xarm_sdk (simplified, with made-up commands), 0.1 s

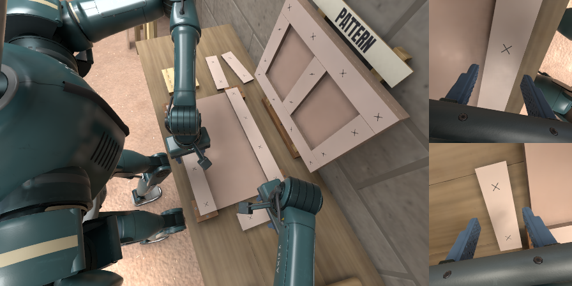R 436 -252 73, 0 1 -100, 0 100 1, 61. L 289 -24 50, 0 0 -100, -100 0 0, 61. Base. Camera 252 -264 646, 19 39 -90, 94 -34 5
right.set_servo_cartesian([435.6, -252.1, 72.6, 179.7, 0.2, -179.8])
right.set_gripper_position(475)
left.set_servo_cartesian([288.7, -23.6, 50.3, -180.0, 0.2, -89.8])
left.set_gripper_position(475)
base.move(0.0, 0.0, 0.0)

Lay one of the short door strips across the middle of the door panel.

left.set_servo_cartesian([307.0, 4.8, 68.7, -179.9, 0.1, -89.8])
base.move(0.0, 0.1, 0.0)
